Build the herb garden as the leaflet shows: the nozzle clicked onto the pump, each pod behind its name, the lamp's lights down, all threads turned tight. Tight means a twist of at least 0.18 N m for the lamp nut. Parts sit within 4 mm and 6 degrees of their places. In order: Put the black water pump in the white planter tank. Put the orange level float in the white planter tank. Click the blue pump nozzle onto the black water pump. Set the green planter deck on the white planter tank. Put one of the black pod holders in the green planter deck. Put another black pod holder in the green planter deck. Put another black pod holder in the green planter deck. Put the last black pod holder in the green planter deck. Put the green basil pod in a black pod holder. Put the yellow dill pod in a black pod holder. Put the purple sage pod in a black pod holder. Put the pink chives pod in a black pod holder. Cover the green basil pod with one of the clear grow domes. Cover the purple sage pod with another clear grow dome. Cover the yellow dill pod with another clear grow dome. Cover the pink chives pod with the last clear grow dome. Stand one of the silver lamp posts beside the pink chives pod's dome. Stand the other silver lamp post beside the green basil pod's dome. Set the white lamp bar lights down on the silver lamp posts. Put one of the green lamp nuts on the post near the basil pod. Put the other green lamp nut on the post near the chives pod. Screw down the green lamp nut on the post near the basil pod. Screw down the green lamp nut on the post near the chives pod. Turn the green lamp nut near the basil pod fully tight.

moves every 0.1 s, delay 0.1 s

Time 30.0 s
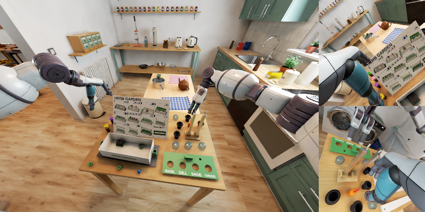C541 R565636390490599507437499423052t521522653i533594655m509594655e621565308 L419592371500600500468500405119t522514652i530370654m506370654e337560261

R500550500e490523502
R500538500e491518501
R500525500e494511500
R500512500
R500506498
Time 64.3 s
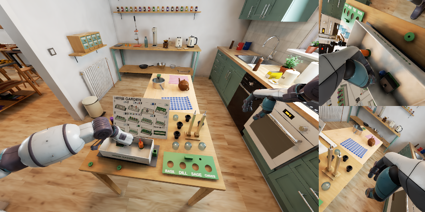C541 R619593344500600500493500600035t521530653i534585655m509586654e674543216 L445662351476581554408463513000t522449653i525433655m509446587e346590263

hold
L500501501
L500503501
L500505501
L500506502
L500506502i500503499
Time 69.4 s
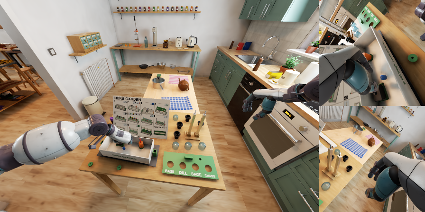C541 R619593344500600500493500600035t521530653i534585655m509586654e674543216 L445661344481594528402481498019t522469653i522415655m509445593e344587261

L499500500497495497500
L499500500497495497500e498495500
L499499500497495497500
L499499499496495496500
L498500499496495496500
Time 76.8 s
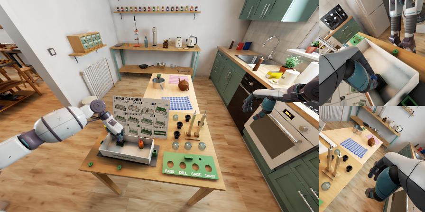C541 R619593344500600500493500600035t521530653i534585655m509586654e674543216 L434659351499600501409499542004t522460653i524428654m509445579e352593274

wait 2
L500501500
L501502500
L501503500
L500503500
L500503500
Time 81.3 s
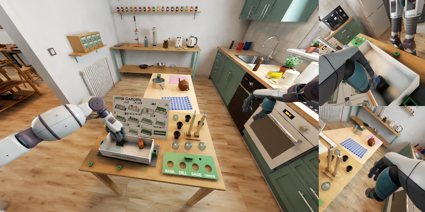C541 R619593344500600500493500600035t521530653i534585655m509586654e674543216 L435654350499600501409499542003t522459653i524426655m509446593e352592274

Li500504500
Lt500497500i500504500
Lt500497500i501504500
Lt500497500i501505500
Lt499497500i500505500
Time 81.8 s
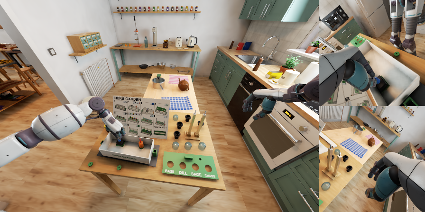C541 R619593344500600500493500600035t521530653i534585655m509586654e674543216 L435654350499600501409499542000t522456653i525431655m509446593e352592274

Lt499497501i500503500
Lt500497501
Lt500496500
Lt501495499i501504499
Lt500497499i500502500m500500498
hold
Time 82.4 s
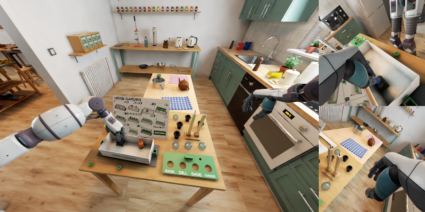C541 R619593344500600500493500600035t521530653i534585655m509586654e674543216 L435654350499600501409499542000t521452654i525436655m509446591e352592274

Li500502499m500500498
hold
Lt500498499i500499500
Li500499500
Lt501496499m500500501
hold
Lt500496499
hold
Lt500497499i500498501
hold
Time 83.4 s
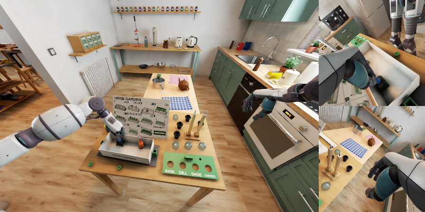C541 R619593344500600500493500600035t521530653i534585655m509586654e674543216 L435654350499600501409499542000t521454654i526437654m509446591e352592274

hold
Lt500496499i500501500m500500499
Lt500496499i500502499m500500498
Lt500496499m500500496
hold
L500502500m500500497
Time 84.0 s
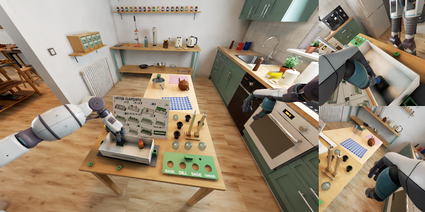C541 R619593344500600500493500600035t521530653i534585655m509586654e674543216 L435654350499600501409499542000t521452653i525435655m509446588e352592274

L500503500
L500504500
L500503500m500500499
L500503500
L500503500t501494498i502509497
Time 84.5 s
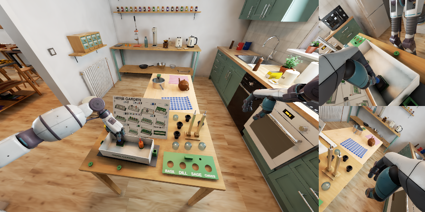C541 R619593344500600500493500600035t521530653i534585655m509586654e674543216 L435655350499600501409499542000t521452653i525435655m509446586e352592274

L500504500m500500502
L500504500
L500500500t501493498i501509497m500500502
Lm500500502
Li500505498
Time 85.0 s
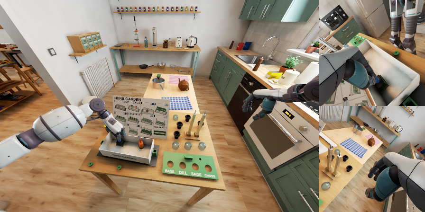C541 R619593344500600500493500600035t521530653i534585655m509586654e674543216 L435656350499600501409499542000t521452653i526437655m509446588e352593274

Lt501492498i500506498
Lt502491498i501507498
Lt502490497i502509497m500500499
L499501501t502490497i502510497
L499502501t502489496i501511496
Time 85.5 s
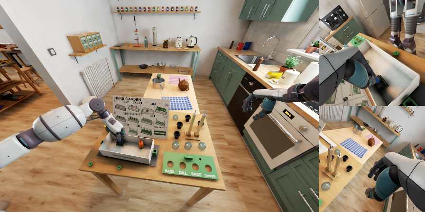C541 R619593344500600500493500600035t521530653i534585655m509586654e674543216 L435656350499600501409499542000t521451653i526436655m509446588e352593274

L500504501t502488496i501512496m500500499
L500505500t502487496i502513495
L500506500t502486495i502513495m500500499
L500507500
L500508500t503484495i503515495m500500499
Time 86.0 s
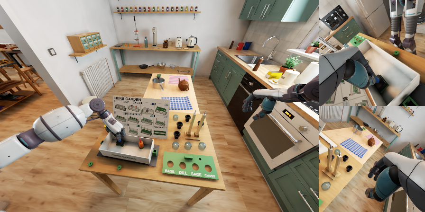C541 R619593344500600500493500600035t521530653i534585655m509586654e674543216 L435656351499600501409499542000t520451653i525437655m509446587e352593274

L499508500t502489497i502514495
L499509500t502493498i502510496
L499510500t501495499i500504499m500500501
L500511500t502493498i501508497m500500502
L500512500
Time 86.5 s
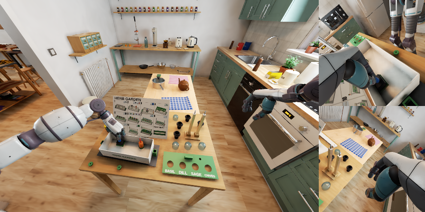C541 R619594344500600500493500600035t521530653i534585655m509586654e674544216 L434657351499600501409499542000t520451653i526438654m509446587e352593274

L500513500
L500513500m500500501
R499501502 L499501501
hold
L500502501i500504499
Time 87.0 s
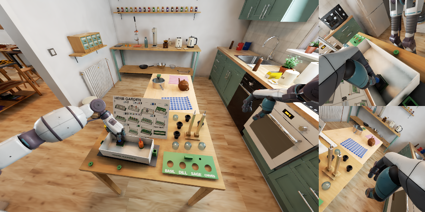C541 R619594344500600500493500600035t521530653i534585655m509586654e674544216 L434657351499600501409499542000t520452653i525438654m509446589e352593274

Lt502492498i501505499
Lt502491497i501506498m500500499
R500500500 Lt502495499i500502499
L501503499t502496499i499500500m500500501
Lt502495499i500501500
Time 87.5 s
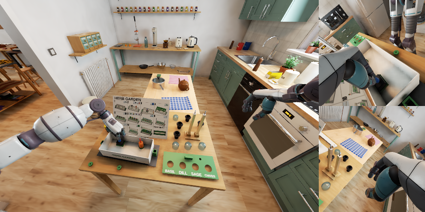C541 R619594344500600500493500600035t521530653i534585655m509586654e674543216 L434657351499600501409499542000t519453653i526439654m509446588e352593274

L501503499m500500502
Lt503485496i502513495
L501504498t503490498i502509497m500500499
L501506499t503493498i501503499
L501507499t503497499i500499500
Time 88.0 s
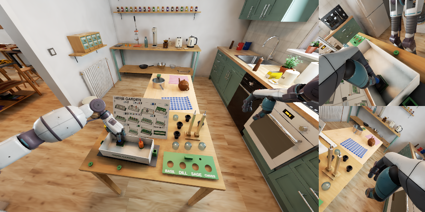C541 R619594344500600500493500600035t521530653i534585655m509586654e674543216 L435657350499600501409499542000t519452654i526438654m509446590e352593274

L501508499t502498500i499497501m500500502
L500509499t502496499i499499500
L500510499
L500511500t503491497i501508497
L500512500t503496499i500499500
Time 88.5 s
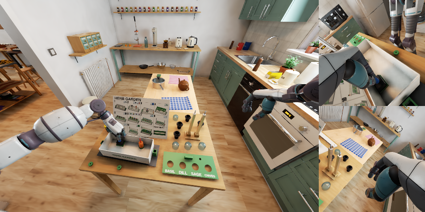C541 R619594344500600500493500600035t521530653i534585655m509586654e674544216 L435657351499600501409499542000t518453653i526439654m509446591e352594274

L500513500t503494499i500499500
L500514499t503493499i500501500
L499515499t504487497i502509497m500500499
L499515500t503495499i499498500
L500514500
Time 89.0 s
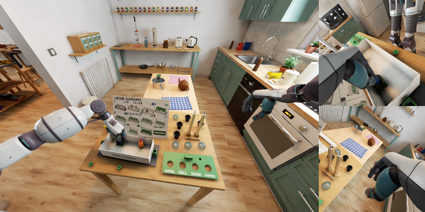C541 R618594344500600500493500600035t521530653i534585655m509586654e674544216 L435658351499600501409499542000t519452653i526439654m509446591e352594274

Lt503497500i499498501m500500501
Lt504491498i501506498m499500500
hold
hold
R493506500 L501498499500500500500t503492498i500503499m500500499
